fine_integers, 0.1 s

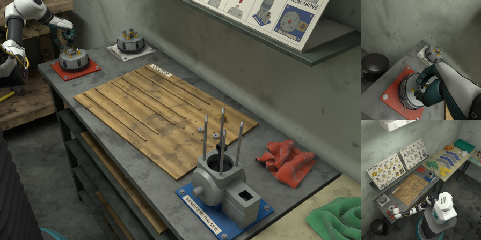R 519 -344 104, -1 0 -100, 51 -86 0, 17, tips 14 30 124, 23 63 125, 6 62 125, -10 40 61, -21 39 55. Base. Camera -883 -508 759, 77 -17 -61, -21 -98 0
51876,-34397,10426,-30271,-8309,77,1726,1398,3038,12373,2333,6294,12520,604,6235,12486,-1010,3985,6078,-2129,3942,5538,0,0,0

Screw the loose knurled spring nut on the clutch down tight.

51931,-34445,10391,-27609,-15032,-17,1886,1415,3011,12371,2332,6347,12519,657,6277,12502,-1019,4045,6440,-2082,3940,5737,-3,17,4
